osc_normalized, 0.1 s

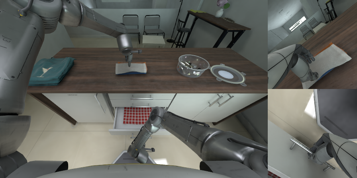R 347 -71 449, 95 0 -31, -31 0 -95, 0, tips 18 46 133, 25 56 136, 8 51 134, -11 57 130. L 764 34 978, 10 0 -100, -100 0 -10, 42, tips 14 -22 134, 25 -80 136, 7 -80 135, -11 -80 131. Base. Head 0 49. Camera 135 1 1379, 66 0 -75, 0 -100 0

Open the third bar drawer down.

[-0.022, 0.000, 0.000, 0.000, 0.000, 0.000, 1.00, 0.000, 0.000, 0.000, 0.000, 0.000, 0.000, 0.000, 0.000, 0.000, 0.000, 0.000, 0.000, 0.000, 0.000, 0.000, 0.000, 0.000, 0.000, 0.20, 0.000, 0.000, 0.000, 0.000, 0.000, 0.000, 0.000, 0.000, 0.000, 0.000, 0.000, 0.000, 0.000, 0.000, 0.000, 0.000, 0.000]
